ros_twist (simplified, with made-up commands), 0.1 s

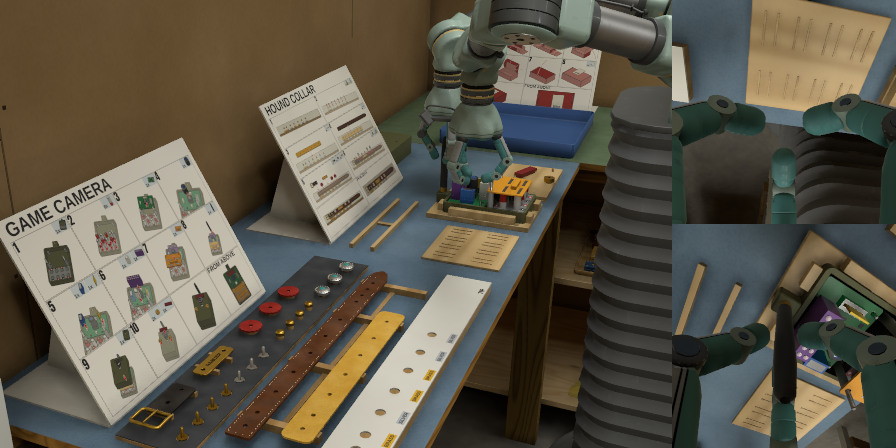R 542 -6 121, 0 0 -100, -100 -1 0, 24, tips 0 -20 146, 18 10 146, -18 10 147. L 420 226 152, -1 -1 -100, 64 -77 0, 29, tips 0 23 133, 20 -11 133, -19 -11 133. Base. Camera 70 1642 663, 37 -85 -38, -92 -40 0

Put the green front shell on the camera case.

right_twist: {linear: {x: -0.004, y: 0.001, z: -0.002}, angular: {x: -0.01, y: 0.01, z: 2.00}}
right_gripper: {position: 0.025}
right_thumb: {thumb_x: 0.000, thumb_y: 0.000, thumb_z: 0.000}
right_index: {index_x: 0.000, index_y: 0.000, index_z: 0.000}
right_middle: {middle_x: 0.000, middle_y: 0.000, middle_z: 0.000}
left_twist: {linear: {x: 0.000, y: 0.000, z: 0.000}, angular: {x: 0.00, y: 0.00, z: 0.00}}
left_gripper: {position: 0.029}
left_thumb: {thumb_x: 0.000, thumb_y: 0.000, thumb_z: 0.000}
left_index: {index_x: 0.000, index_y: 0.000, index_z: 0.000}
left_middle: {middle_x: 0.000, middle_y: 0.000, middle_z: 0.000}
cmd_vel: {linear: {x: 0.000, y: 0.000}, angular: {z: 0.00}}
